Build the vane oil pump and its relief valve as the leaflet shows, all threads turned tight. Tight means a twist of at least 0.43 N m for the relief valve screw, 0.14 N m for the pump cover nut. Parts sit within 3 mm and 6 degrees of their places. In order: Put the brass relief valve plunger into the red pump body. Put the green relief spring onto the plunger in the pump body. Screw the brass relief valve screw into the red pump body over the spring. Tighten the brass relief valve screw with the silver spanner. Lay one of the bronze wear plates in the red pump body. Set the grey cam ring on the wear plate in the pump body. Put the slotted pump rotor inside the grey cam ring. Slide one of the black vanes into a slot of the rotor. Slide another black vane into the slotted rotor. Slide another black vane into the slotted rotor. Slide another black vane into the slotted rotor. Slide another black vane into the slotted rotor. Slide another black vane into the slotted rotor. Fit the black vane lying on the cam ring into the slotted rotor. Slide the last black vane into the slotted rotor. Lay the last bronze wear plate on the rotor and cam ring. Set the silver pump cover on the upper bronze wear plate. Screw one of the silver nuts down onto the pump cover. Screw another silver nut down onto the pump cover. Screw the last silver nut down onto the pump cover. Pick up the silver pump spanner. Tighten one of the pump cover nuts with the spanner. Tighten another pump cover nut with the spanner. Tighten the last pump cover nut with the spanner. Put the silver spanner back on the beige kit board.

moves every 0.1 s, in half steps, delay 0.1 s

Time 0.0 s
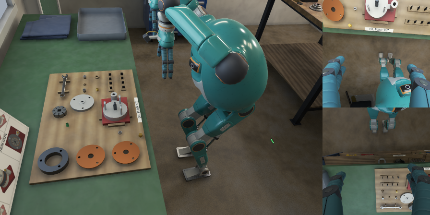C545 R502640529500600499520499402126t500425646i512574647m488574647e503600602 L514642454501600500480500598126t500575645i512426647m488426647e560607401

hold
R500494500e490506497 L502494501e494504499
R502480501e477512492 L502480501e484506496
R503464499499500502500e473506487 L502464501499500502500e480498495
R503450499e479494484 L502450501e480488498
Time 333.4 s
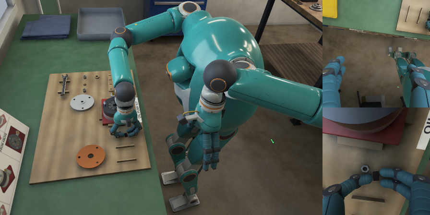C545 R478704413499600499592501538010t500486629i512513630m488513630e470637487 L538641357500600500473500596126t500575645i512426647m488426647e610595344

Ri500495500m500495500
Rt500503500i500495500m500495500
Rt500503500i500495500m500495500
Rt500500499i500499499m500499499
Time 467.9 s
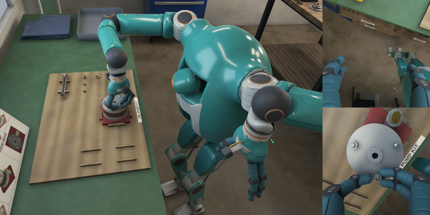C545 R471685434501600499560500580013t500484630i512515630m488515631e455631507 L560641337500600500457500590126t500575645i512426647m488426647e634595335

R500502500500434500500
hold
R500500500500496500500
hold
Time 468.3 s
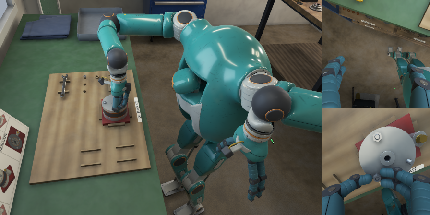C545 R472685434501600499524501597013t500484630i512515630m488515631e455631507 L560641337500600500457500590126t500575645i512426647m488426647e634595335

Rt500505500i500496500m500496500
Ri500495500m500495500
Rt500505500i500495500m500495500
Rt500499500i500495500m500495500
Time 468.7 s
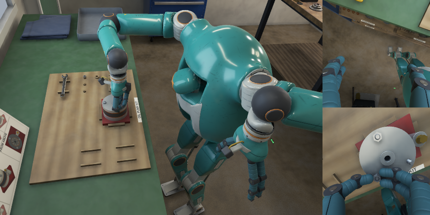C545 R472685434501600499524501597007t500487630i512512631m488512631e455631507 L560641337500600500457500590126t500575645i512426647m488426647e634595335

Ri500495500m500500499
Ri500495500
Rt500501499i500500499m500498499
Rt500503498i500500499m500496499
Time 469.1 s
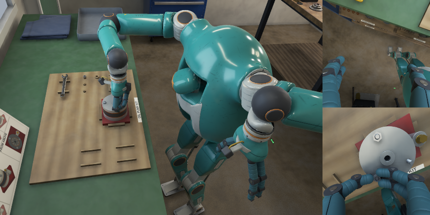C545 R472685434501600499524501597005t500486630i512506631m488511630e455631507 L560641337500600500457500590126t500575645i512426647m488426647e634595335

R500500500500508500500t500505497i500499498m500495498
R500500498500544500500t500504498i500499499
R498500498500584502500
R498500500500604500500i500498499
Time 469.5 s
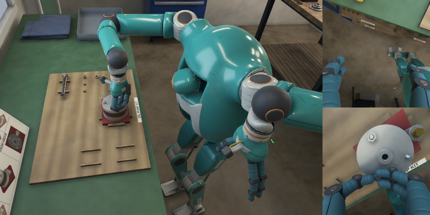C545 R471685434500600499552501585002t500488629i512507630m488509630e455632507 L560641337500600500457500590126t500575645i512426647m488426647e634595335

R498500500500610500500m500496498
R498500502500610500500t500504498
R498498502500608500500i500497499m500495498e500498502
R498498502500610498500i500497498
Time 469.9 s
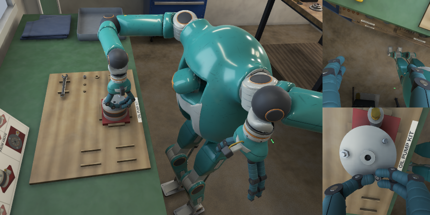C545 R471685435499600499598501521001t500489629i512507630m488509630e455633508 L560641337500600500457500590126t500575645i512426647m488426647e634595335

R500500502500608498500t500505498i500496498m500494497
R500500502502610498500m500493497
R500500502502610500500
R500500500500610500500i500495498
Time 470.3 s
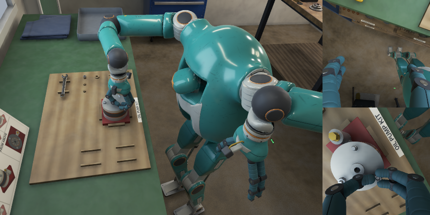C545 R471685435500600499583500444001t500490629i512506630m488508630e455634508 L560641337500600500457500590126t500575645i512426647m488426647e634595335

R500500500500608500500
R500500500500608500500t500505497
R500500500500610500500
R500500500500610498500
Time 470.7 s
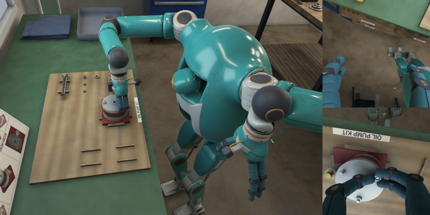C545 R472685435499600499517499401000t500489629i512506630m488508630e455636508 L560641337500600500457500590126t500575645i512426647m488426647e634595335

R500500500500610498500e500500502
R500500500500610500500
R500500500500610500500
R500500498500610498500
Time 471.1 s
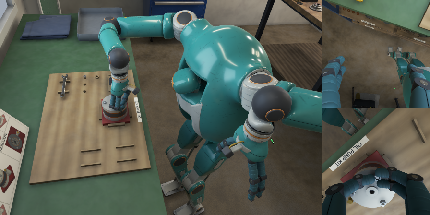C545 R472685435500600499441499419000t500489629i512506630m488508630e455636507 L560641337500600500457500590126t500575645i512426647m488426647e634595335

R500500498500610498500
R500500498500610500500
R500500498500610500500
R500498498500610500500
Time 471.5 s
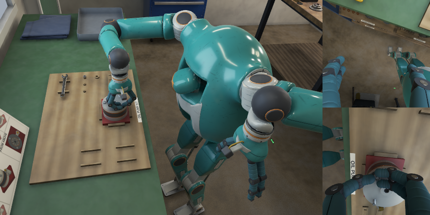C545 R473685435500600499401500487000t500489629i512506630m488508630e456639507 L560641337500600500457500590126t500575645i512426647m488426647e634595335

R500498498500610498500
R498500498500610498500
R498500498500602500500
R500500500500566500500
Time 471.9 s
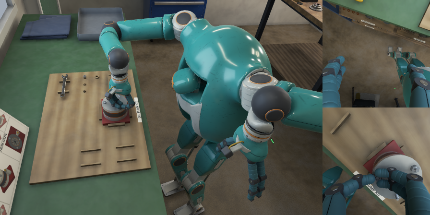C545 R472685434500600499421500561000t500489629i512505630m488508630e456641506 L560641337500600500457500590126t500575645i512426647m488426647e634595335

R500500500500524500500
Rt500505498i500497498m500495497
Rt500504499m500496498
Rt500503499i500498499m500497498
Rt500501499i500499499m500499499
Rt500500499i500501500m500501500
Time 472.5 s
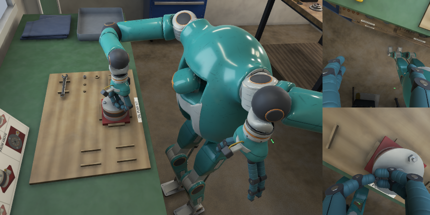C545 R472685434500600499428500569004t500487629i512507630m488509631e456641506 L560641337500600500457500590126t500575645i512426647m488426647e634595335

Rt500498499i500502500m500502500
Rt500497500i500503500m500503500
Rt500496500i500504500m500504500
Rt500496500i500508500m500505500
Rt500499500i500508500m500505500
Ri500505500m500502500
hold
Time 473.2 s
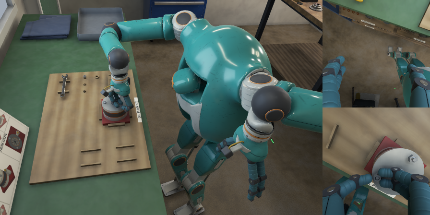C545 R472685434500600499427500569013t500484629i512514630m488515631e456641506 L560641337500600500457500590126t500575645i512426647m488426647e634595335

R500498500500494500500i500500501
R498498502500456500500
R498498502500414500500
R498498502500394500500i500499500
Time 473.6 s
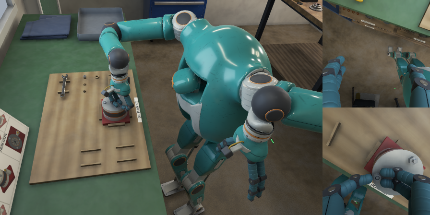C545 R472685435500600499414500552013t500484629i512515631m488515631e456640506 L560641337500600500457500590126t500575645i512426647m488426647e634595335

R500498502500392500500e499484504
R500500502500390500500
R500500502500390500500
R500502502500390500500
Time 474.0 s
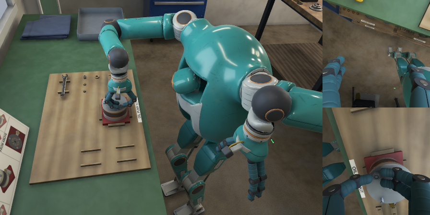C545 R472685435500600499403500474013t500484629i512514631m488515631e456638507 L560641337500600500457500590126t500575645i512426647m488426647e634595335

R498500500498390500500
R498500500498390500500
R498500502500390500500
R500500502500390500500
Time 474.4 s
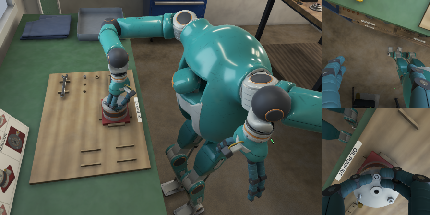C545 R472685435500600499451499413013t500484629i512514631m488515631e456637508 L560641337500600500457500590126t500575645i512426647m488426647e634595335

R498500500500390500500
R498500498500392500500
R498500498498390500500
R500500498498390500500
